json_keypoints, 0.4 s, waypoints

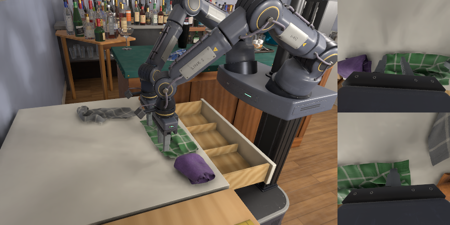R 566 -82 794, 0 0 -100, 0 -100 0, 0. L 585 117 827, 0 0 -100, 0 -100 0, 39. Base. Camera 837 680 1301, -37 -79 -49, -91 41 4
{"right": {"points": [565.6, -81.6, 913.9, 565.6, -71.6, 793.9, 565.6, -91.6, 793.9]}, "left": {"points": [585.2, 117.7, 947.3, 584.9, 87.8, 827.4, 585.1, 146.5, 827.2]}, "base": [0.0, 0.0, 0.000]}

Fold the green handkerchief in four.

{"right": {"points": [551.8, -75.5, 913.4, 551.5, -65.5, 793.4, 551.6, -85.5, 793.4]}, "left": {"points": [585.3, 117.6, 947.3, 584.9, 87.8, 827.4, 585.2, 146.5, 827.2]}, "base": [-0.1, 0.0, 0.000]}
